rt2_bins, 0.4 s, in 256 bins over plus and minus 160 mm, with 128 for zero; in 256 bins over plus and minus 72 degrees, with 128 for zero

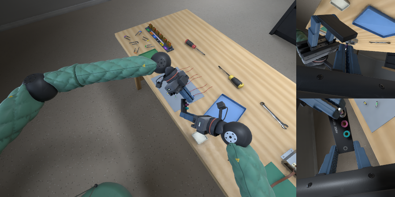R 622 -489 961, 50 69 -52, 37 -71 -59, 33. L 680 -500 1010, -41 -70 -58, 89 -45 -9, 4. Camera 354 -379 1526, 51 11 -85, 14 -99 -4

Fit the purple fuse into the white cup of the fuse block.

0 128 128 128 128 128 128 255 130 131 126 128 128 128 254
